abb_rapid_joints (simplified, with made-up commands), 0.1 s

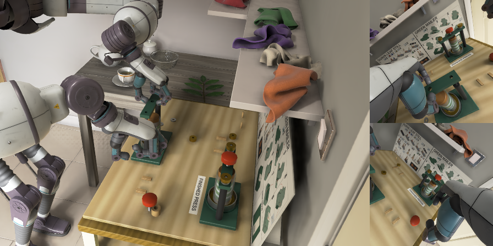R joints 104 70 -77 119 69 -60 32, 687 -277 231, 2 1 -100, 93 37 2, 29, tips 24 24 134, 25 92 135, 8 54 93. L joints 109 40 -86 129 47 -93 90, 623 35 206, 2 0 -100, -100 -5 -2, 14, tips 24 -34 133, 27 -80 136, 9 -56 79. Torso joints 451. Base. Camera 936 -907 841, -16 80 -58, 97 24 6
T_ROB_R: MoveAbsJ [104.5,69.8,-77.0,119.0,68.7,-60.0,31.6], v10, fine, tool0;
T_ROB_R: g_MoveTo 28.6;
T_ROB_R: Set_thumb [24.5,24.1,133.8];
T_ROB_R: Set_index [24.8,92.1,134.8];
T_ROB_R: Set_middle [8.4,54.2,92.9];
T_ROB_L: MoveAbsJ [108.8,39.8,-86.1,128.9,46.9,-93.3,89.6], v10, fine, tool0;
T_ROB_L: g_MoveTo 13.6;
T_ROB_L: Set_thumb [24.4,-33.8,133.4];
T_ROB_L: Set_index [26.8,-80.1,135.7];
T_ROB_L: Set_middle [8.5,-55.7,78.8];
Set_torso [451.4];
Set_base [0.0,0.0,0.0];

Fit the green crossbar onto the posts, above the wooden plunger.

T_ROB_R: Set_thumb [24.4,24.2,133.9];
T_ROB_R: Set_index [24.8,92.1,134.7];
T_ROB_R: Set_middle [8.4,54.2,93.0];
T_ROB_L: MoveAbsJ [108.5,39.9,-86.2,129.1,46.4,-93.2,90.0], v20, fine, tool0;
T_ROB_L: g_MoveTo 0.0;
T_ROB_L: Set_thumb [26.5,-50.3,126.6];
T_ROB_L: Set_index [29.5,-62.2,126.9];
T_ROB_L: Set_middle [8.6,-55.8,78.8];
Set_base [-0.1,0.1,0.0];
